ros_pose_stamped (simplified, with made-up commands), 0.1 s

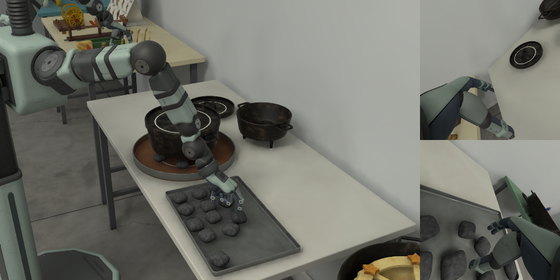R 357 -612 823, 0 0 -100, 45 -89 0, 67, tips 13 -1 104, 20 80 106, 5 79 105, -8 34 55. L 570 322 1052, 1 0 -100, -100 0 -1, 81, tips 12 10 103, 20 -88 105, 5 -90 106, -9 -34 55. Base. Camera -461 -1524 1675, 57 68 -46, 77 -64 0
right_pose: {position: {x: 0.3569, y: -0.6122, z: 0.8226}, orientation: {x: -0.973, y: -0.231, z: 0.002, w: 0.002}}
right_gripper: {position: 0.0675}
right_thumb: {thumb_x: 0.0128, thumb_y: -0.0006, thumb_z: 0.1045}
right_index: {index_x: 0.0197, index_y: 0.0797, index_z: 0.1057}
right_middle: {middle_x: 0.0052, middle_y: 0.0792, middle_z: 0.1052}
right_ring: {ring_x: -0.0082, ring_y: 0.0337, ring_z: 0.0552}
left_pose: {position: {x: 0.5702, y: 0.3215, z: 1.0519}, orientation: {x: -0.707, y: 0.708, z: -0.001, w: 0.004}}
left_gripper: {position: 0.0806}
left_thumb: {thumb_x: 0.0123, thumb_y: 0.0101, thumb_z: 0.1032}
left_index: {index_x: 0.0201, index_y: -0.0875, index_z: 0.1049}
left_middle: {middle_x: 0.0054, middle_y: -0.0896, middle_z: 0.1055}
left_ring: {ring_x: -0.0087, ring_y: -0.0341, ring_z: 0.0554}
base: {forward: 0.0000, left: 0.0000, turn_left: 0.000}

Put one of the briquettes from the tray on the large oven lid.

right_pose: {position: {x: 0.3451, y: -0.6456, z: 0.8058}, orientation: {x: -0.981, y: -0.195, z: 0.002, w: 0.000}}
right_gripper: {position: 0.0672}
right_thumb: {thumb_x: 0.0129, thumb_y: -0.0003, thumb_z: 0.1046}
right_index: {index_x: 0.0197, index_y: 0.0791, index_z: 0.1055}
right_middle: {middle_x: 0.0051, middle_y: 0.0789, middle_z: 0.1052}
right_ring: {ring_x: -0.0082, ring_y: 0.0336, ring_z: 0.0549}
left_pose: {position: {x: 0.5702, y: 0.3215, z: 1.0515}, orientation: {x: -0.707, y: 0.708, z: -0.001, w: 0.004}}
left_thumb: {thumb_x: 0.0124, thumb_y: 0.0102, thumb_z: 0.1032}
left_index: {index_x: 0.0206, index_y: -0.0887, index_z: 0.1048}
left_middle: {middle_x: 0.0053, middle_y: -0.0892, middle_z: 0.1054}
left_ring: {ring_x: -0.0087, ring_y: -0.0341, ring_z: 0.0550}
